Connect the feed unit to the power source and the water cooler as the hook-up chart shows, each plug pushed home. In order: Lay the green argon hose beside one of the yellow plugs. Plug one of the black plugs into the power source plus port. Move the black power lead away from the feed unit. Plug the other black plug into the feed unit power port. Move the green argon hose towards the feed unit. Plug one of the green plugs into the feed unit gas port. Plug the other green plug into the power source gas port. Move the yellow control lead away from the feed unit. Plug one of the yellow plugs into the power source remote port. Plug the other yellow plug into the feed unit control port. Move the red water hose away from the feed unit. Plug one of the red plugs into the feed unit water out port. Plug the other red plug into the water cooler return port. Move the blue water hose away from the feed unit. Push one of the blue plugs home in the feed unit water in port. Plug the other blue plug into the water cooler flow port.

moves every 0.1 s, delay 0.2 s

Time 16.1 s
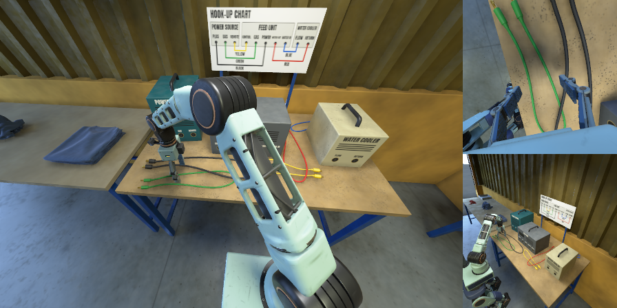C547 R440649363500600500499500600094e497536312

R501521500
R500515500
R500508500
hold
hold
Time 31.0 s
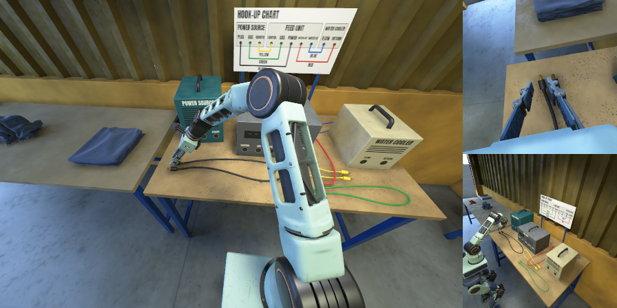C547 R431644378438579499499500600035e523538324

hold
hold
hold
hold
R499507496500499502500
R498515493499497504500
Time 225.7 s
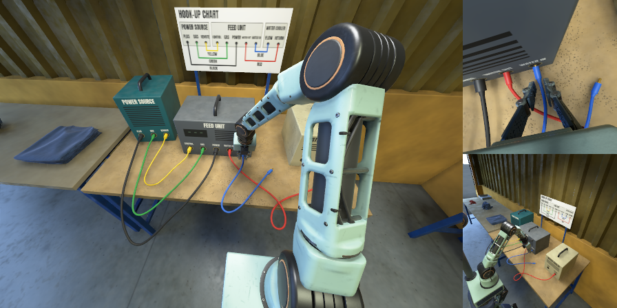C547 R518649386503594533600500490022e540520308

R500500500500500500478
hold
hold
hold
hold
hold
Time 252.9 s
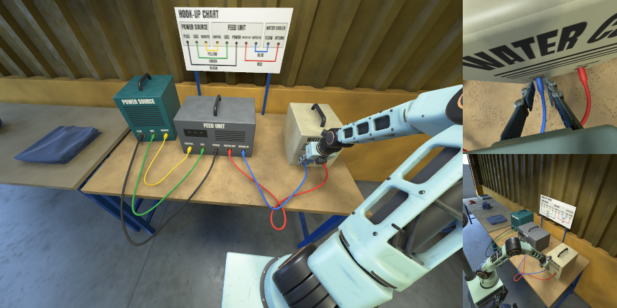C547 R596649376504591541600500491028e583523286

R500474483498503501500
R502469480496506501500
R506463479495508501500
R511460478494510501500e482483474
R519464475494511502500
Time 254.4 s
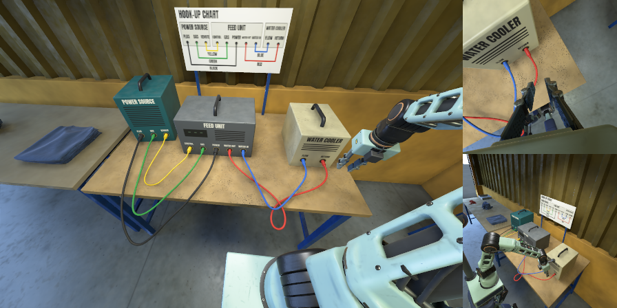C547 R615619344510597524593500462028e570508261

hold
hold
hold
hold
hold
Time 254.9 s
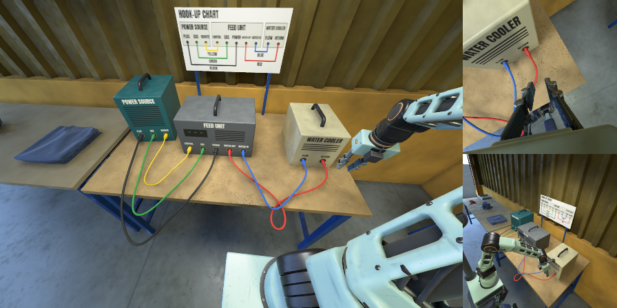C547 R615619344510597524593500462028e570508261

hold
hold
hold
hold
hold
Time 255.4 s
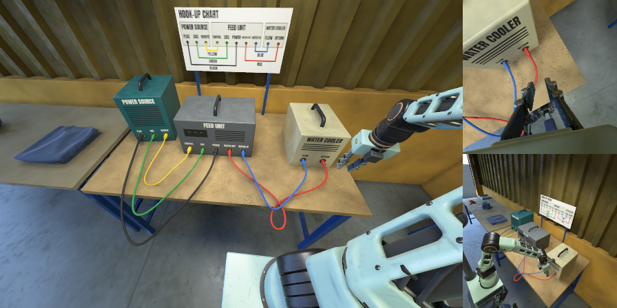C547 R615619344510597524593500462028e570508261

done
